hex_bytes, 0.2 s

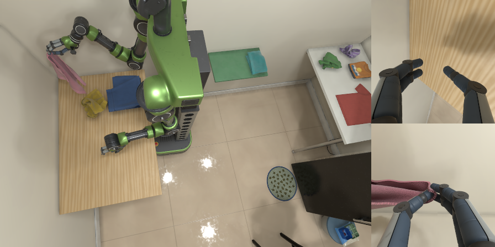R -671 994 699, -87 11 -48, -9 -99 -5, 0, tips 0 -7 145, 12 3 146, -12 4 147. L -390 1313 191, -60 79 -16, 76 62 21, 40, tips 0 29 146, 12 -28 147, -12 -28 147. Base. Camera 1524, 8 95 29, 100 -9 0

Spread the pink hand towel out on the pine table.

800800800800800800FEF800800800800800800800800800800800800800800800ADE800800800800800800800800800800800800
